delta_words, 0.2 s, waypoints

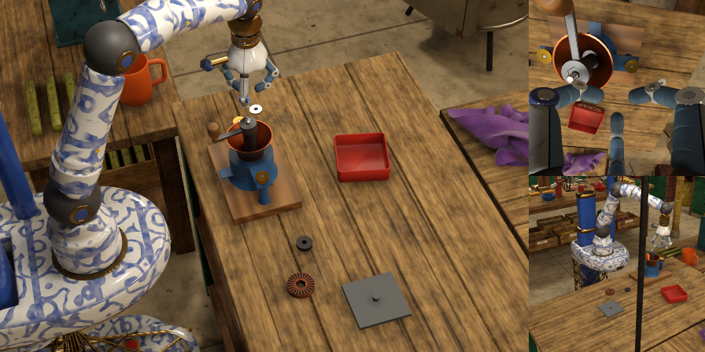R -103 1288 1408, -3 100 -2, 11 2 99, 33, tips 0 -26 131, 21 12 130, -21 12 130. Base. Camera 2295, -4 74 67, 100 5 0

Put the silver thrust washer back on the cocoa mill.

R right 1 down 33 away 44 tipaway 0 open 11t500497502i506503502m494503502 B500500500
